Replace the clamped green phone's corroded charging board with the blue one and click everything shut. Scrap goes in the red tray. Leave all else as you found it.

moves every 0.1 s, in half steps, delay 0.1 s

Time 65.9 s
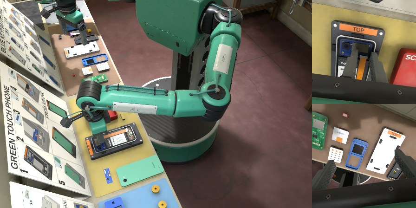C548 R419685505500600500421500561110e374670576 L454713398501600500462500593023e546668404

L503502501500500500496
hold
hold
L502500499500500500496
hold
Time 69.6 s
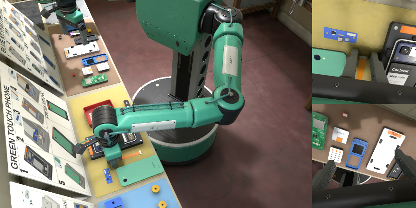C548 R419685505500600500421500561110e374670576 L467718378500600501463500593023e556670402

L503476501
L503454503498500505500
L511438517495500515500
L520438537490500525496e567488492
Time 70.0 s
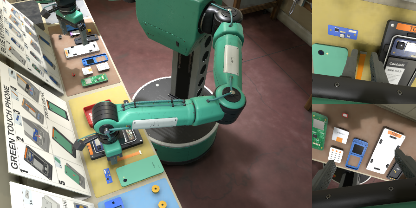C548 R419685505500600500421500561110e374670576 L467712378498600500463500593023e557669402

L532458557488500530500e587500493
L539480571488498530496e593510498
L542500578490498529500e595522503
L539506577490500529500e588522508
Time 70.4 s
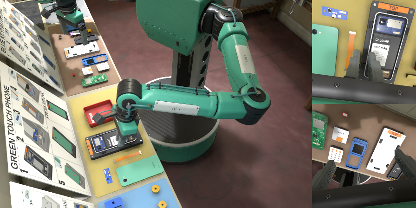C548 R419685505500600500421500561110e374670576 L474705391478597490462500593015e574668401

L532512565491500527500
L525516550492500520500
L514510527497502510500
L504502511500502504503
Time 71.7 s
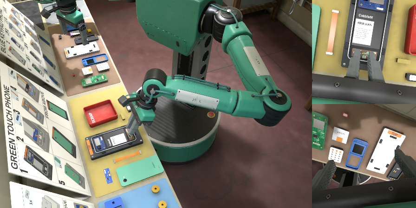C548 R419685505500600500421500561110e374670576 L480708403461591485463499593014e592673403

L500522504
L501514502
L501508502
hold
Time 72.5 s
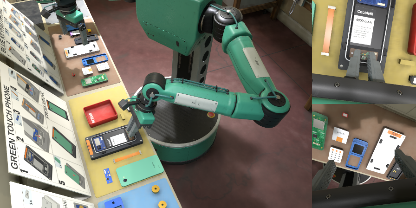C548 R419685505500600500421500561110e374670576 L480712404461591485463499593010e592675403

hold
hold
L501494502
L501492502
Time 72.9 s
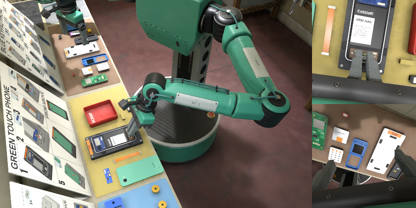C548 R419685505500600500421500561110e374670576 L480712404461591485463499593008e592675403

L501488502
L501484502
L501480502
L500478500
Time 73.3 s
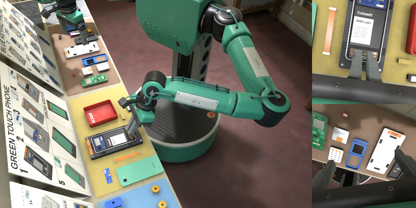C548 R419685505500600500421500561110e374670576 L480710404461591485463499593008e592674403

L502478499
L503480501
L503488501
hold
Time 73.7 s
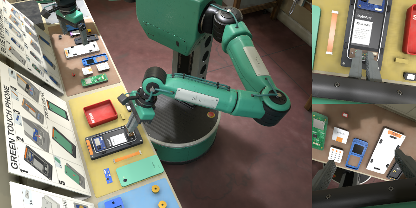C548 R419685505500600500421500561110e374670576 L480706404461591485463499593008e592673403

hold
L501498502
hold
hold
L501498502
L499498503
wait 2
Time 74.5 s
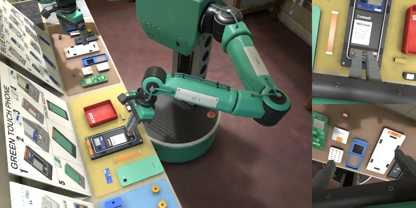C548 R419685505500600500421500561110e374670576 L480706404461591485463499593008e591673403

hold
L482498520500498500500
L460498541e448496492
L435500560500498500500e417494490
L422500571
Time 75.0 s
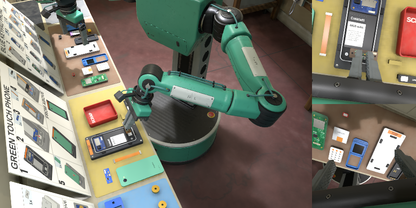C548 R419685505500600500421500561110e374670576 L475706408461591485462499592008e586672402

L416500578500496500500
L420500577
L434500563
L451498546499498503500
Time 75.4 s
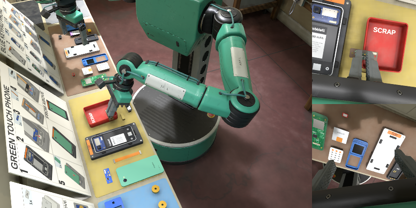C548 R419685505500600500421500561110e374670576 L458706423462591484460500592008e565672401

L474498527
hold
hold
hold
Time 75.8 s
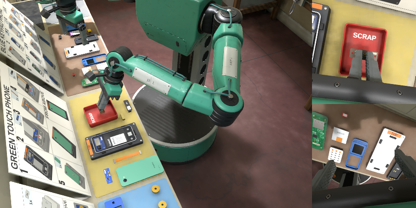C548 R419685505500600500421500561110e374670576 L451706429462591483459500591008e556673402

hold
L501520502
L501542502500502500500
L503546501e505522502
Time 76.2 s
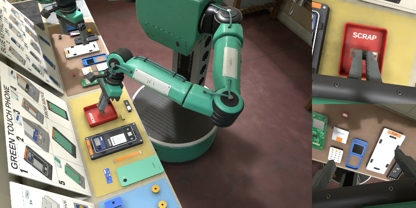C548 R419685505500600500421500561110e374670576 L451709429462591483459500591008e556674402

L502532499e504512500
L503516501
hold
hold
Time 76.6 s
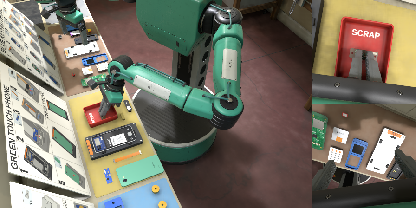C548 R419685505500600500421500561110e374670576 L451716429462591483460500592008e557677402

hold
hold
hold
L502498499
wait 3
L503498501500500500509
hold
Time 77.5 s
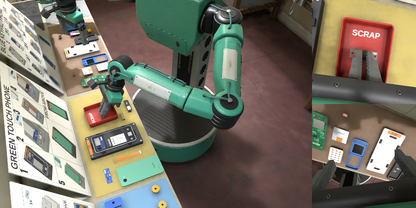C548 R419685505500600500421500561110e374670576 L451715429462591483460500592008e557677402

hold
hold
L502482499502500499500
L502454495501500497500
L507442472504500492500
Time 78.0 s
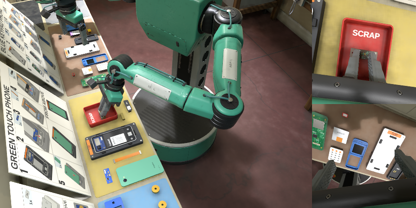C548 R419685505500600500421500561110e374670576 L452713429462591484460499592017e557676402

L514452435505502485500
L521472407506502483503
L523486394508502482500
L524496391508500482496
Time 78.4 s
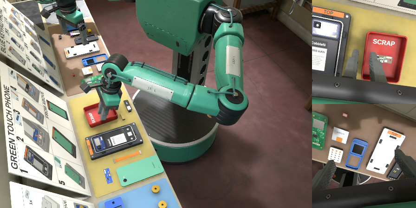C548 R419685505500600500421500561110e374670576 L454705414471595488461500592020e558670402

L523498389508500480500
L524500391508502480500e485484501
L522500392506502481500e482480502
L523502394506500481500
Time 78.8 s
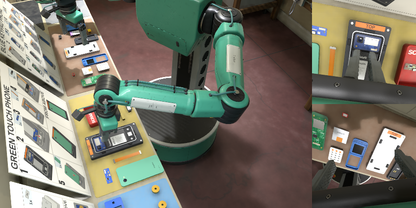C548 R419685505500600500421500561110e374670576 L459705391485599495462499592016e558668401

L522504392506500481500
L522512402506502483500
L518520421505502485500
L511520449502500489500
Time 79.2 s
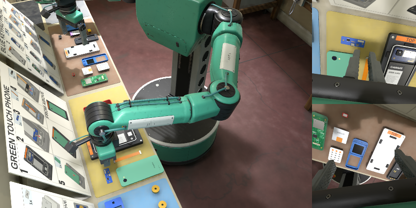C548 R419685505500600500421500561110e374670575 L463706369497600501463498593016e551665403

L504510477
hold
hold
hold
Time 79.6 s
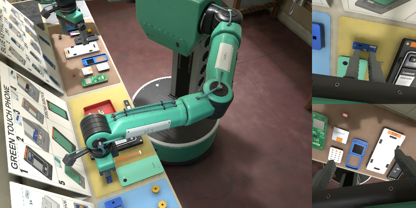C548 R419685505500600500421500561110e374670575 L464708364501600501462499593016e547665404

hold
L501522504498504501500
L501542504498506501500
L501544502
L501530502
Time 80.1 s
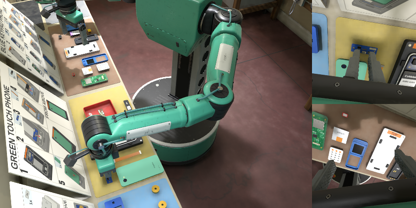C548 R419685505500600500421500561110e374670575 L464713365501600500464500593016e547667404

L501514504
hold
hold
L501502502502500499497
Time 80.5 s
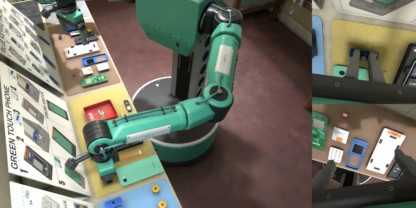C548 R419685505500600500421500561110e374670575 L464717365501600500465500594016e548669404

hold
L503502501500500500497
hold
L503502501500500500497
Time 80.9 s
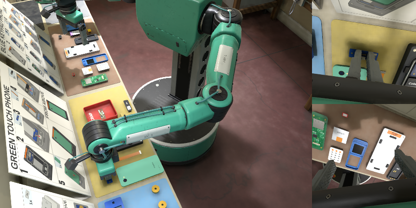C548 R419685505500600500421500561110e374670575 L464717365501600501465500594011e547669404

hold
hold
L503498501e496494501
L503492501
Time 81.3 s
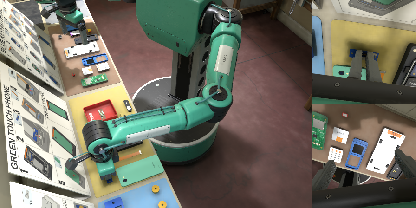C548 R419685505500600500421500561110e374670575 L464717365501600501465500594008e547669404

L503478501
L503466501
L503460501
L503462501
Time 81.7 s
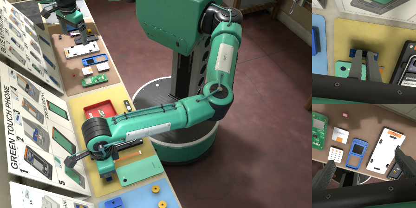C548 R419685505500600500421500561110e374670576 L464712365501600501465500594008e547667404

L501476502
hold
hold
hold
L513488525
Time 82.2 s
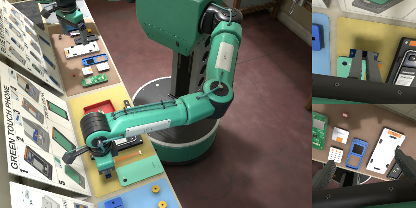C548 R419685505500600500421500561110e374670576 L464708365501600501465500594008e547665404

L524480553
L535482579499498503500e562504488
L542490597e566504488
L547496609500498500500e563506492
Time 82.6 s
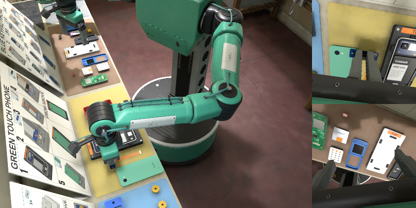C548 R419685505500600500421500561110e374670576 L468706374500600500464500593008e555665402

L545500609502498499500
L542508602502496499500
L537518589
L523524557
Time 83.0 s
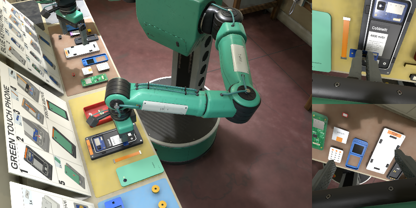C548 R419685505500600500421500561110e374670576 L477706396500600500462500593008e568667401

L512526526
L503518508
hold
hold
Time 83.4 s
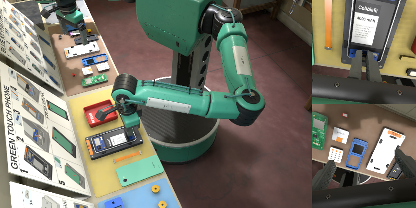C548 R419685505500600500421500561110e374670576 L480711403501600500462500592008e571670401

hold
L501502502
L500506504
L500506504
L501504502
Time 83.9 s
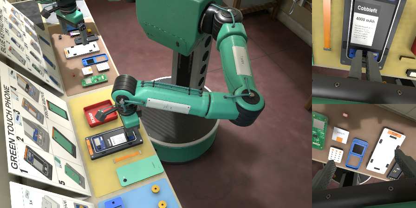C548 R419685505500600500421500561110e374670576 L479712404501600500462500593008e570670401

hold
L503504501
hold
hold
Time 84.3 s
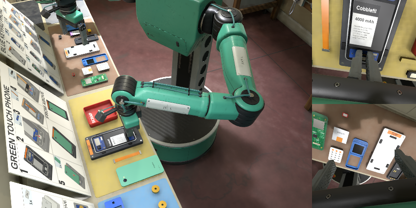C548 R419685505500600500421500561110e374670576 L479713404500600500462500593008e570671401

L501500502500500500509
hold
hold
hold
